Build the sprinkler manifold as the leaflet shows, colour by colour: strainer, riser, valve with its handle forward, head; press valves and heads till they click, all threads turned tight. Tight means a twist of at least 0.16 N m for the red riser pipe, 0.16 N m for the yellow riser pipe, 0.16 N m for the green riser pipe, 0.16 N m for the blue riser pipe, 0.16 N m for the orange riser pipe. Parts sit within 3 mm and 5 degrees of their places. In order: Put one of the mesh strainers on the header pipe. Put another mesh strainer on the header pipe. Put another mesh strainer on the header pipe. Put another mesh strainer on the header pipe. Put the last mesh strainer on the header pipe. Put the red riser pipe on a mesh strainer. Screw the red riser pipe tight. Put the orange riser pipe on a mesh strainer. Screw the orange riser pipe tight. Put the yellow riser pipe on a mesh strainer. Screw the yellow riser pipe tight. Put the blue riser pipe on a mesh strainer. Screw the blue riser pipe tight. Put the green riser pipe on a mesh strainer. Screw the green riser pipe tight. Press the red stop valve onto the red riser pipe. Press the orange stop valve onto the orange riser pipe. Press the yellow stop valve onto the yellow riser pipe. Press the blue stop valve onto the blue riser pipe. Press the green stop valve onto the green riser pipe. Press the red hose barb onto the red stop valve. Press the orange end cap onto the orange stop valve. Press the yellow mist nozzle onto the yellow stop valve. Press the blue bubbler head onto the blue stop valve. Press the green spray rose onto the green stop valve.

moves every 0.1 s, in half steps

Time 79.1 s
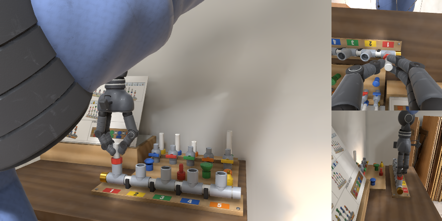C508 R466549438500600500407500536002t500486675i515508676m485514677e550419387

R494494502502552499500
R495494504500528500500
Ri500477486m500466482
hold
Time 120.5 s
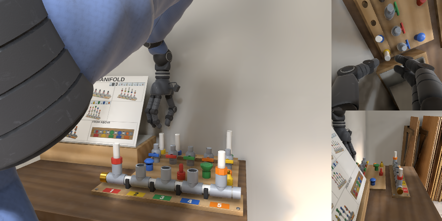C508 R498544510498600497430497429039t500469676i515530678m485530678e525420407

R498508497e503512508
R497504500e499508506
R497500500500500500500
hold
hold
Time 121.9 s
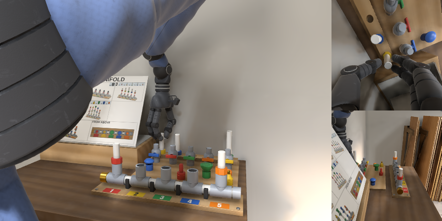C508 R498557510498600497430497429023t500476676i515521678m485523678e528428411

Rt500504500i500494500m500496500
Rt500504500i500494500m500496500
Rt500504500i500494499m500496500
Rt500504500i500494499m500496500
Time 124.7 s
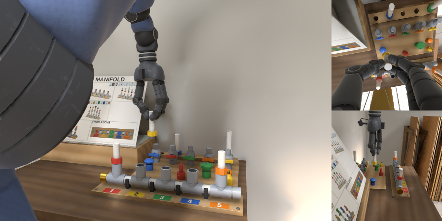C508 R489528467505600499591495458005t500484676i515511678m485513677e518384374

R482496411497408500500e542490450
R481496409497408500500e597526459
R483502408497410500500e611542464
R483506405497416500500e573522460
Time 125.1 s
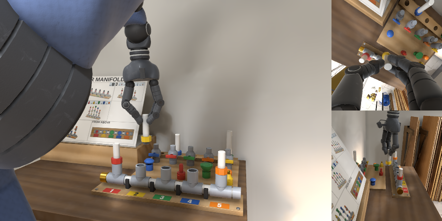C508 R486528446506600502596494527005t500484676i515511678m485513677e533386363

R481518419497430500500e533502467
R481528439499446498500
R487530467497468500500
R497526490
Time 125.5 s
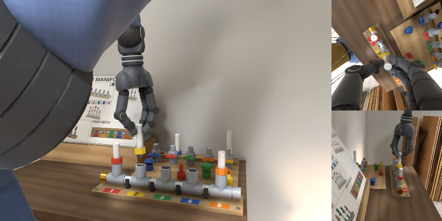C508 R482534433505600504576493564005t500484676i515511678m485513677e537386359

R502518499498498501500
R499508498
R496500498
hold
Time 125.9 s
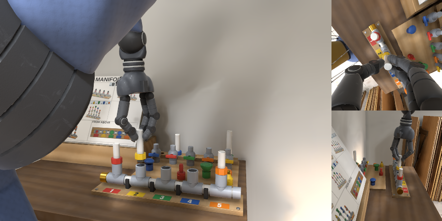C508 R483537432505600503576494565005t500484676i515511678m485513677e538388360

hold
hold
hold
R498506501501500502500
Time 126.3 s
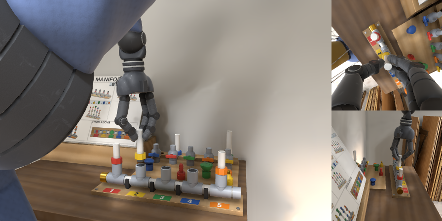C508 R483537433504600503576494565005t500484676i515511678m485513677e538388360

R500514503
R498514501
R496510501
R497508500
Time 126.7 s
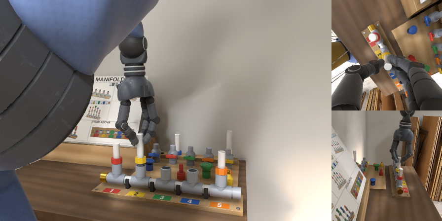C508 R483540433504600504576495565005t500484676i515511678m485513677e539390362

R497510500
hold
hold
R496502501500522500500e502504503
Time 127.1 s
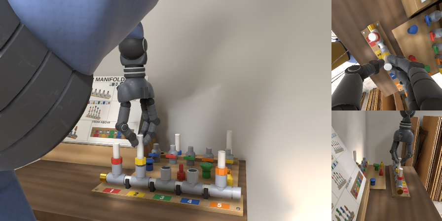C508 R483541433504600504577495563005t500484675i515510677m485513677e540391363

R497502502500548503500
R497500502500570503500t500516493m500487494e512514509
R497500502500588503500
R497502502498596504500e518520511
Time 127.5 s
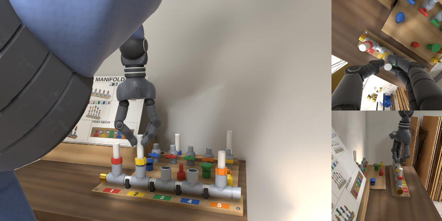C508 R483541433503600501599497511005t500484675i515510677m485513677e542393364

R497500502498596504500
R497500502500596503500
R497500502502596503500e528524501
R498500501502596503500
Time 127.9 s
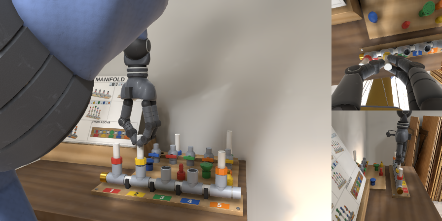C508 R483541434501600500581499442005t500484675i515510677m485513677e546397365

R498500501501596502500e526522501
R497500502501596502500
R497500502501598502500e520518503
R498500501501598502500
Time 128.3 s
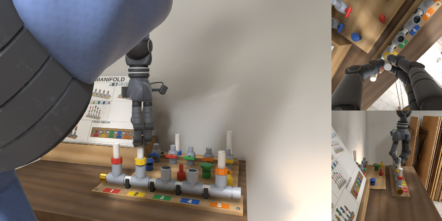C508 R484541434500600500521500402005t500484675i515510677m485513677e550400365

R497500500500596500500e515518503
R497500500500596500500
R497500500502596499500e515518503
R497500500502596499500
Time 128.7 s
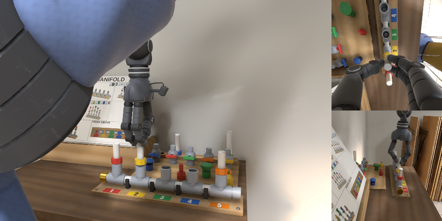C508 R484541434501600500451501413005t500484676i515510677m485513677e553403366

R497500500501596502500e517518502
R497500500501596502500
R497500500500598500500e514518505
R497500500500598500500
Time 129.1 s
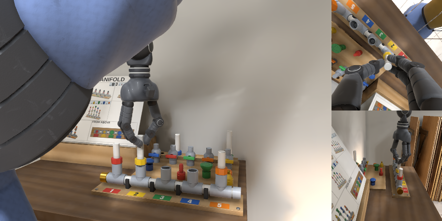C508 R484541433500600500405500469005t500484676i515510677m485513677e556406366

R497500500502596499500e512516503
R497500500502596499500
R496500501500594500500e511514504
R497500500500592500500
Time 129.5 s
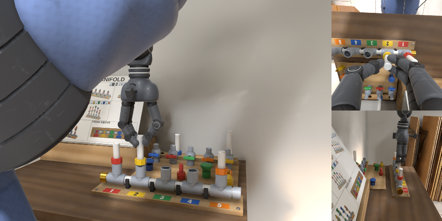C508 R484541433500600500408500539005t500484676i515510677m485513677e558409367

R496500501502594499500e511516504
R496500501502594499500
R496500501500592500500e511514504
R496500501500592500500
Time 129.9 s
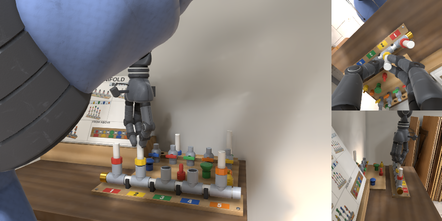C508 R484542433500600500455500590005t500484676i515510677m485513677e560412368

R496500501500584500500e508514504
R497500500500550500500
hold
hold
